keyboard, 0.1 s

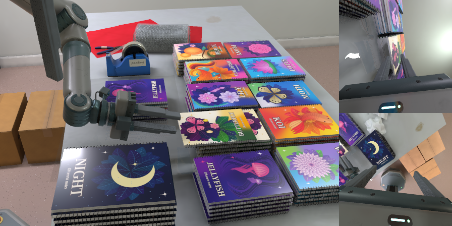R -196 223 366, 0 100 0, -59 0 -81, 128. L 12 578 784, 96 25 12, 25 -97 3, 36. Camera 667, 0 57 82, 100 0 0

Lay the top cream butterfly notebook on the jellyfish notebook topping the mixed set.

R> d1 L> d16 f2 w2
